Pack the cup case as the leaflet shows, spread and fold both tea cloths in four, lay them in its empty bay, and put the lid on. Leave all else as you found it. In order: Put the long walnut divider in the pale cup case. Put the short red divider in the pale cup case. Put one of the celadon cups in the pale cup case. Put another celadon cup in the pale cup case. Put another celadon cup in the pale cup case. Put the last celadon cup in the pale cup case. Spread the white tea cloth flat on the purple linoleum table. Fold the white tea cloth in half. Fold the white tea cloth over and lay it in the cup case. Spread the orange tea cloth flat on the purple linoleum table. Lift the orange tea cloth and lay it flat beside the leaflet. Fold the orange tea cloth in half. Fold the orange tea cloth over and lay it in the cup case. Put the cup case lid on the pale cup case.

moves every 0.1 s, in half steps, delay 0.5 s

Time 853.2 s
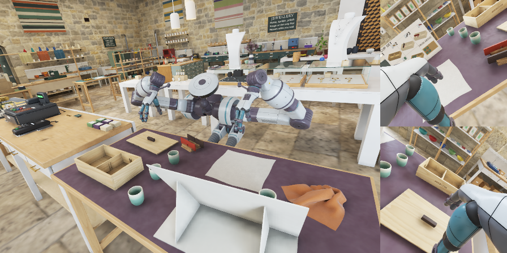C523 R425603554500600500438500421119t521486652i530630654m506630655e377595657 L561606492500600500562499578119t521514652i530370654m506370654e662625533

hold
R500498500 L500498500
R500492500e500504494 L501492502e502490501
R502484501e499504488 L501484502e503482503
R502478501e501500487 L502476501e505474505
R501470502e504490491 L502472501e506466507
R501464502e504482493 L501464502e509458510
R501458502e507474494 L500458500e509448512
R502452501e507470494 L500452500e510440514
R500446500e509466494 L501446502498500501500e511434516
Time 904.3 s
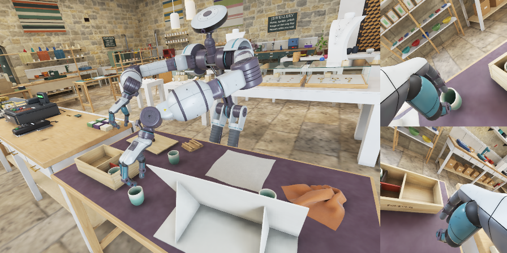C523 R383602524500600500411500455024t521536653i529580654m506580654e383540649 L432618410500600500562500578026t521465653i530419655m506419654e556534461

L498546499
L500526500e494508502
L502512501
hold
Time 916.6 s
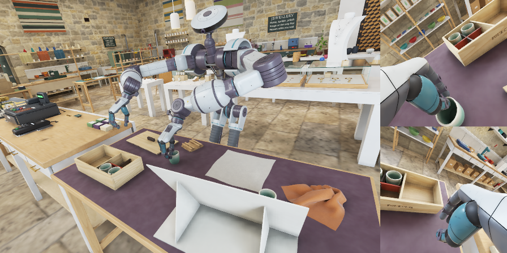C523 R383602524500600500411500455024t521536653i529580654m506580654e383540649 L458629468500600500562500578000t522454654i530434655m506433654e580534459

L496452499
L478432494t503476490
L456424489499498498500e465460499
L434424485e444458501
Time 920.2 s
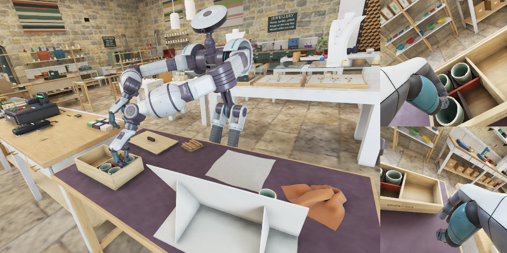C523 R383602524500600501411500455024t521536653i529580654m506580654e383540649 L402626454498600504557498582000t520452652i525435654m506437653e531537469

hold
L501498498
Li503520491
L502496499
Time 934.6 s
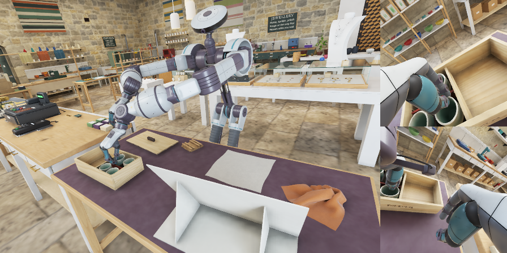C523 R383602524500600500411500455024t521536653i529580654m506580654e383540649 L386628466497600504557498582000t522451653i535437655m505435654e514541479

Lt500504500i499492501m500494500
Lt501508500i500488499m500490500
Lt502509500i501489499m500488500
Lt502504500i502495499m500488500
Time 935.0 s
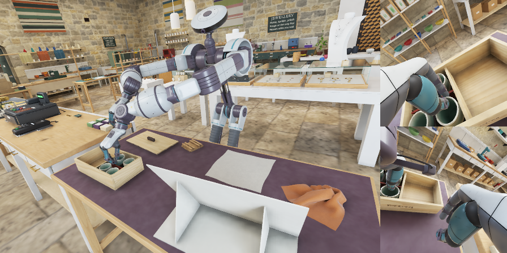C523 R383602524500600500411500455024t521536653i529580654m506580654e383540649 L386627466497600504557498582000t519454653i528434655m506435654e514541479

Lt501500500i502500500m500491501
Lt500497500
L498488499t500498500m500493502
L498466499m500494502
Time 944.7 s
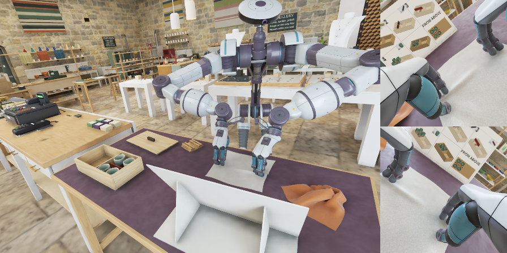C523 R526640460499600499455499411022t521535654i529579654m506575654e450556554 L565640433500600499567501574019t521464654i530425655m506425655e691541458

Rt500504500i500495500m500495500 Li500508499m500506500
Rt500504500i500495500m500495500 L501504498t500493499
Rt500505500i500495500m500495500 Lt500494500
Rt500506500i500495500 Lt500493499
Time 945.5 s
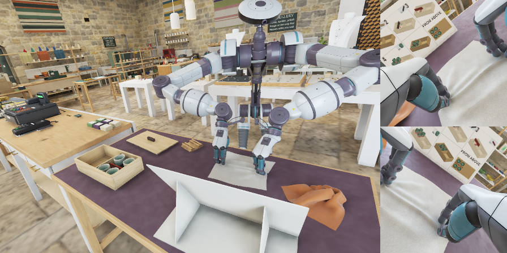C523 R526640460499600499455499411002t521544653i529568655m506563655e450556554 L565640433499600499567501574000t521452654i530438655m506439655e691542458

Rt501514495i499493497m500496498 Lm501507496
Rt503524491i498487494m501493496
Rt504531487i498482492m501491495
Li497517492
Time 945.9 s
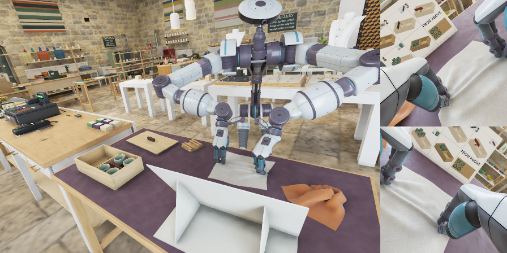C523 R526640460499600499455499411000t521547654i530563655m506561655e450556554 L565640433499600499567501574000t520451654i530440654m506441654e691542458

hold
R498502501 L500500500
R498492501 L500490500
R500476500 L499476498
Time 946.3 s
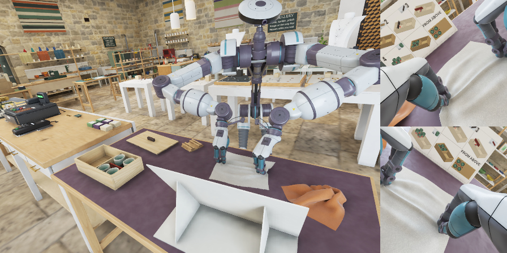C523 R526640460499600499455499411000t520549654i529560654m506558653e450556554 L565640433499600499567501574000t520449654i532440654m507442653e691542458

R502458499e492478502 L499460498
R500452500e494474500 L501452502
R498468501 L501466502i499520491
R501488502t502502499i499504501m500506501
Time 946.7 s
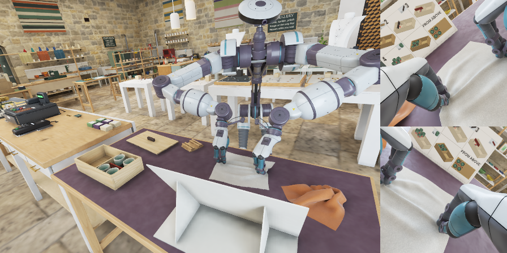C523 R526640460499600499455499411000t520550654i531559654m505558653e450556554 L565640433499600499567501574000t520449653i530438655m507442653e691542458

Ri499505501 Lt501500500i500501500m499495501
Li500498500m499494501
Rt502510497i499496498m501500500
Rt503515495i499491496m501497498
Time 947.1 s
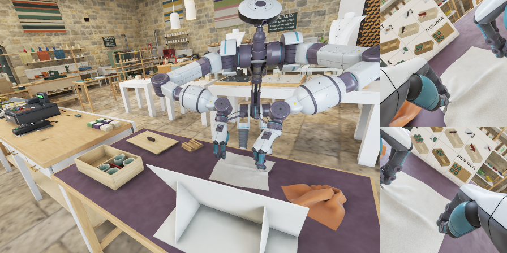C523 R526632460499600498455498411000t520550654i531559654m505558653e449553555 L565632433499600499567501574000t520449653i529438655m507442653e692538458

Rt502509497i499494498m500498499 Lt502492498i500505498m500501500
Rt502503499i500498499m499500500 L498502501t502494498i500504498
Rt501502499i500499499 L498502501t501498499i500502499m499500500
Ri500499499m501500500 Lm500499500
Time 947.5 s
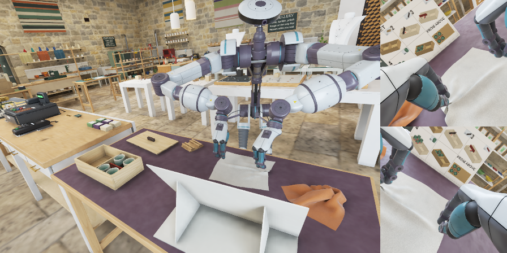C523 R526632460499600499455499411000t520550653i530564655m505563654e449552555 L565632433499600499567501574000t520450654i530436655m506438654e692537458

Rm501500500 Lm500499500
R500500500 Lt501497499m501500500
Lm500501500
hold
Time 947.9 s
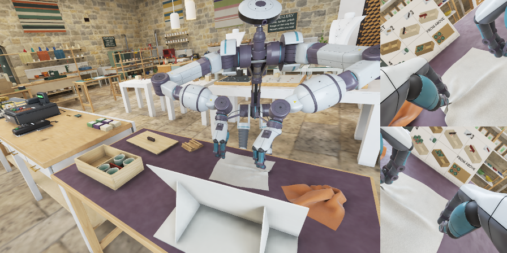C523 R526632460499600499455499411000t520552653i530565655m505563654e449552555 L565632433499600499567501574000t520448653i530435655m506437654e692537458

hold
hold
hold
hold
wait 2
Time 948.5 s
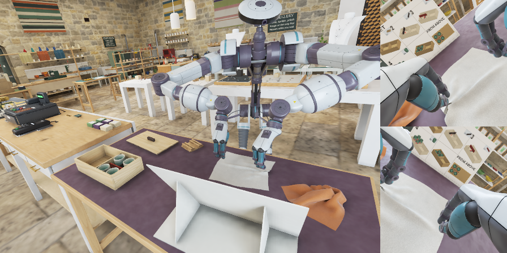C523 R526632460499600499455499411000t520552652i530565654m506564654e449552555 L565632433499600499567501574000t520449653i530435655m506436654e692537458

hold
Ri500498500
Rt501502499
hold
Ri500498499
Lt501498499
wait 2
R499502496500496500500i500499500 L499504502t501497499
R498504492502494499500t501500500i500501500m500501500 L497506505500498500500t501499500i500500499m500499500
R497506490502492499500t501494500i500506500m500506500 L495508505500496500500t501504500i500495500m500495500
R497506490501492498500t501496500i500504500m500504500 L493508506500494500500i500497500m500496500
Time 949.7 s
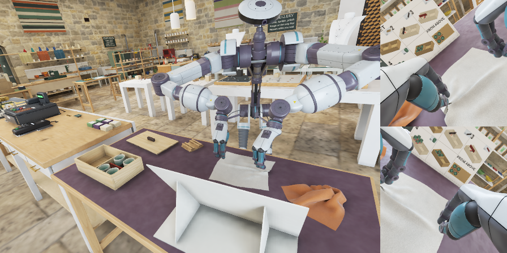C523 R526632460499600499455499411000t520551652i530565655m506564654e449552555 L565632433499600499567501574000t520449653i530435655m506436654e692537458

R495506491499492498500t501493501i500506501m500506501 L493508506t501506500i500494500m500494500
R495506491500492500500t500496501i500503501 L493508506500496500500t500508500i500493500m500493500
R498506492500492500500t500494501i500506500m500506501 Lt500510500i500490500m500490500e493498498
R500506492502492499500t500493500i500507499m500508500 Lt500511500i500489500m500489500
Rt500490500i500510500m500510500 Lt500511500i499490500m500489500
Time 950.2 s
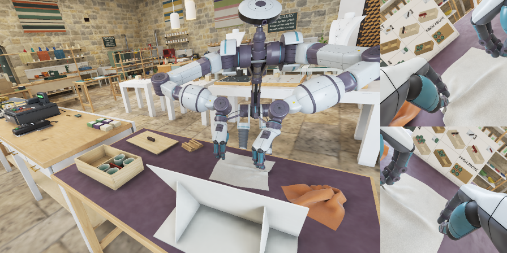C523 R526632459499600500459499409000t520550652i530566655m506565654e449552555 L565633434499600499566501575000t520450653i530434654m506435654e692538458

Rt501490500i499510500m500511500 Li499493500m500492500
R500500500t500489500i499511500m500511500
Rt500489500i500511500m500511500
Rt500492500i500508500m500508500
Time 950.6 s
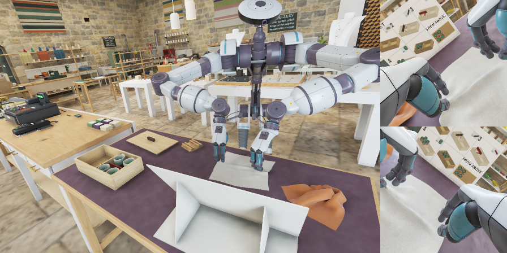C523 R525634457500600500464500407008t521543653i530572655m506571655e449552555 L564634435499600499564501577012t521458653i530426654m506427654e690539457

hold
hold
hold
hold
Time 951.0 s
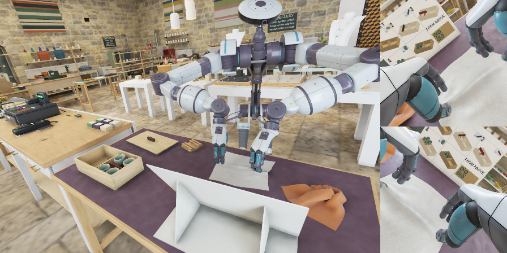C523 R525634457500600501466501406032t521532653i530584655m506584655e449552555 L564634435499600499564501577033t521469653i529416654m506415654e690539457

R502500499
hold
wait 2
R500520500 L500520500
R500538500 L500538500
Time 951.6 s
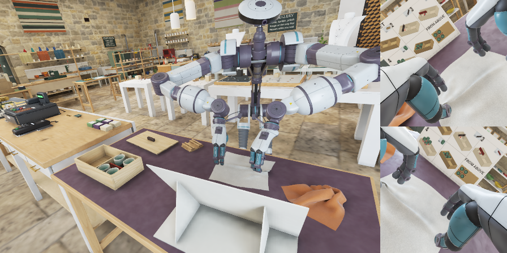C523 R525634457500600501466501406048t521524653i530592655m506592655e449552555 L564634435499600499564501577034t521469653i529415654m506415654e690539457

R500542500e503514497 L501542502
R499526498 L499526498
R500510500
L502508501t501500501
Lt501500501
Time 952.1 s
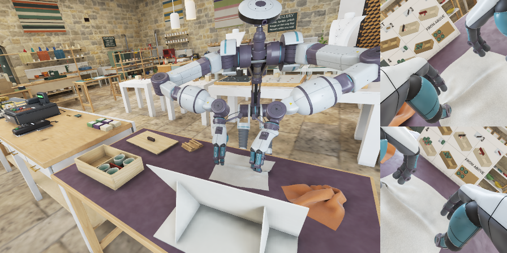C523 R525635456500600501466501406048t521524653i530592655m506592655e449552555 L564635435499600499564501577034t521469653i529415654m506415654e690539457

hold
hold
L500506500
R498504499t500502500i500497500m500498500 Lt501499500i500501500m500501500
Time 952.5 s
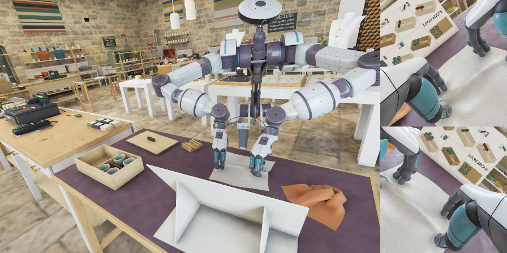C523 R525641456500600500466500406048t521524653i530592655m506592655e450554554 L564641435500600499564501577034t521469653i529415654m506415654e689543457

Rt500506500i500494500m500495500 Lt500496500i500504500m500504500
hold
Ri500494500m500495500 Lt500496500i500504500m500505500
Rt500504500i500494500m500495500 Lt501495500i500504500m500505500
Ri500494500m500495500 Li500504500
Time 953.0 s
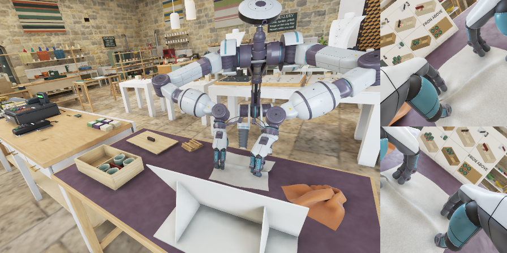C523 R525641457500600500466500406048t521524653i530593655m506592655e449554554 L564640435500600499564501577033t521468653i529415654m506415654e689543457

Rt500504500i500493500m500495500 Lt501495500i500504500m500505500
Rt500504500i500493499m500495500 Lt500495500i500504500m500505500
Rt500504500i500492499m500495500 Lt500495500i500504500m500505500
Rt500504500i500493499m500495500 Lt500495500i501505500m500505500
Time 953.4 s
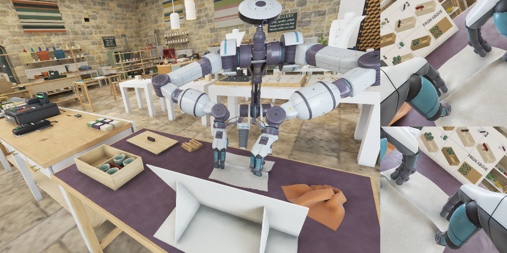C523 R525640457500600500466500406038t521529653i530588655m506586655e449554555 L564640435500600499564501577026t521466653i529420654m506420654e689543457

Rt500504500i500495500m500495500 Lt500494500i501505500m500505500
Rt500505500i500496500m500495500 L499506498t500494500i500505500m500505500
Rt500505500i500496500m500495500 Lt500494500i500505500m500505500
Rt500506500i500495500m500495500 Lt501494500i500505500m500505500
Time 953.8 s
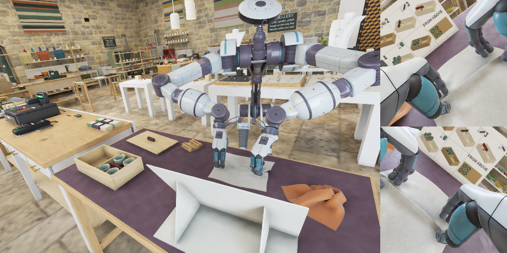C523 R525640456500600500466500406027t521533653i530581655m506580655e449554555 L564640435500600499564501577016t521462653i529425654m506426654e689543457

Rt500506500i500495500m500495500 Lt500497499i500505500m500506500
Rt500506500i500495500m500495500 Li500506500m500506500
R499506498t500507500i500495500m500494500 Lt500499499i500506499m500505499
Rt500508499i500494500m500494499 Lt501491498i500504498m501502498
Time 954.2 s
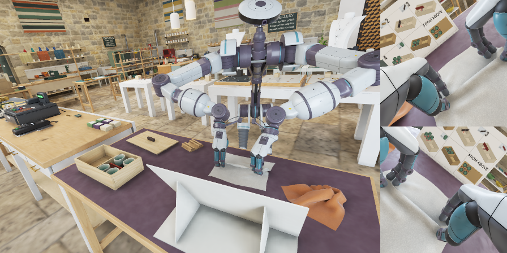C523 R525640457500600501466501406017t521537653i530575655m506574655e449554555 L564640435500600499564501577006t521457654i530430655m506432655e689543457

Rt500508499i500494500m500494499 Lt502480494i499510495m501505496
Rt500508499i500494499m500495500 Lt503470489i499512493m501508495
Rt500504499m500499500 Lt503469488i499514493m501510495
Rt501514496i500490497m500496498
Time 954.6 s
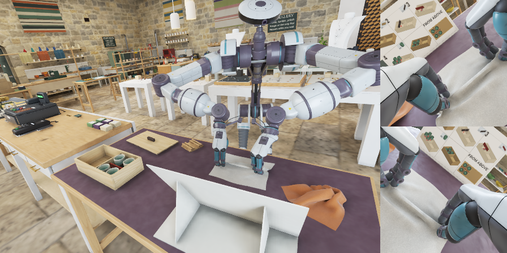C523 R525640457500600501466501406008t521541654i530569655m506569655e449554554 L564640435499600499564501577000t521456654i530435656m505437655e689543457

Rt503524491i499484494m500493496
Rt504531487i498479491m501490495
hold
Rt503528489
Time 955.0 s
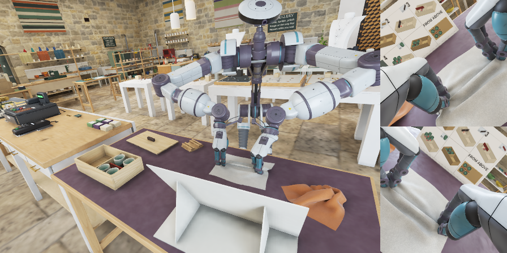C523 R525640457500600501466501406000t521546654i530564655m506562655e449554554 L564640435499600499564501577000t522451653i530439654m506437654e689543457

Ri496484492
hold
hold
Rt504522490
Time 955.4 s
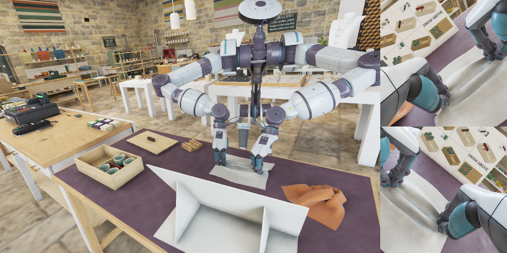C523 R525640457500600501466501406000t521551652i532561655m506561654e450554554 L563640435499600499564501577000t522450653i531438654m507437655e689543457

hold
hold
hold
Ri495484493
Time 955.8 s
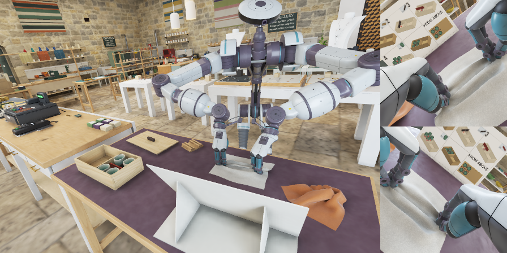C523 R525641457500600501466501406000t521555652i534561654m507561654e450554554 L563640435499600499564501577000t522450653i531439654m507437655e689543457

hold
Ri495483492
hold
hold
R498504501500500500500i500480491
hold
hold
Ri496482492
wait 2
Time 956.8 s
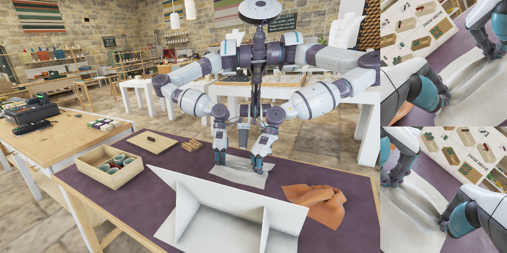C523 R525641456500600500466501406000t519554652i527563655m507561654e450554554 L563640435499600499564501577000t522449653i531439654m507437655e689543457

hold
hold
R499488498 L502492499
R499472498 L502474499e504476499
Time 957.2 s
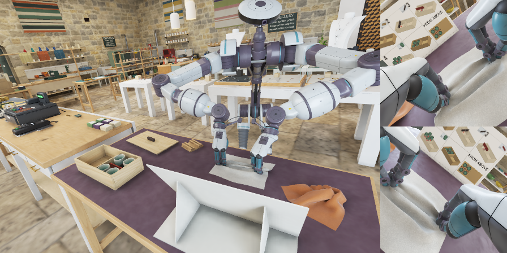C523 R525641457500600500466500406000t520555651i533561654m507561654e449554555 L563640435499600499564501577000t522449653i531439654m507437655e689543457

R499452498 L500454500e506464498
R501446502i499480491 L500446500e506460498
R499464504 L501464502
R501486502
hold
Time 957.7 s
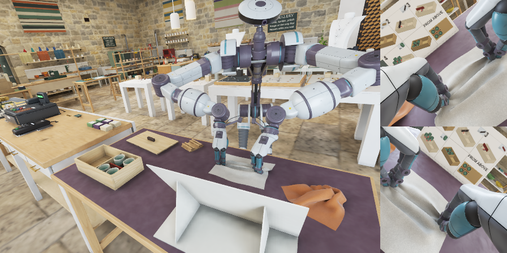C523 R525640457500600501466501406000t519555651i530563655m507561654e449554555 L564640435499600499564501577000t521449653i531438654m507437655e689543457

Rt503506498i500494497m499500498 L499502498
hold
Rt504510497i500491496m500498498
Rt505518493i499484493m501494497
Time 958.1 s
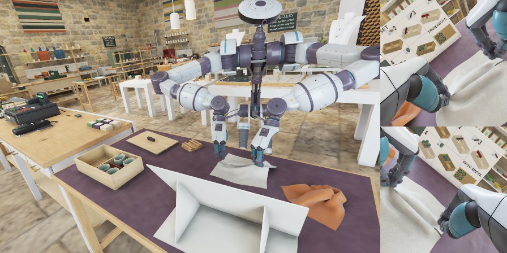C523 R525630457500600500466500406000t519555651i529563655m507561654e448550556 L564630435499600499564501577000t521449653i531438654m507437655e690536457

Rt503510496i500490496m500497499
Rt502502499i500495498m499499500
Rt501495501i500499500m499502501
hold
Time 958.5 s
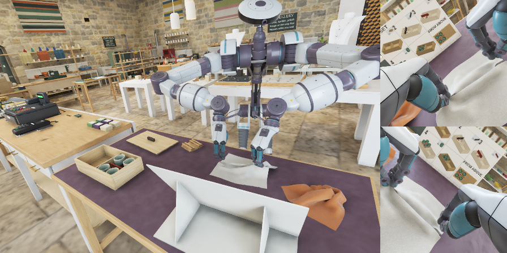C523 R525631456500600500466501406000t519555651i530564655m506563654e448550555 L564631435499600499564501577000t521449653i531438654m507437655e690536457

R500500500t501496500i500500499
hold
hold
hold
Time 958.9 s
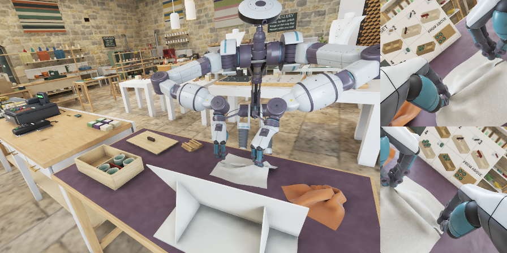C523 R525631457500600500466500406000t519555651i531564655m505563654e448550555 L564631435499600499564501577000t521449653i531438654m507437655e690536457

Ri500499500m500499499
Rt502508497i500494498m500497498
Rt503518493i499488495m501493496
Rt503521491i499486494m501493496
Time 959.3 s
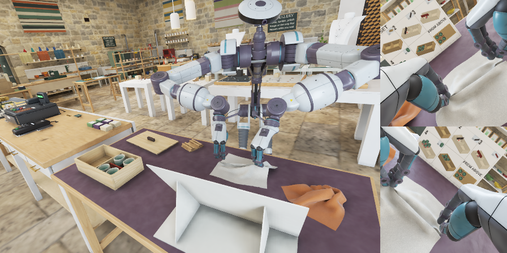C523 R525631457500600500466500406000t519551651i531565654m505565655e448550555 L564630435499600499564501577000t521449653i531438654m507437655e690536457

Rt502512496i499492497m501496498
Rt501504499i498497499m500499500
Rt500496501i498502501m500501501
Ri499502501
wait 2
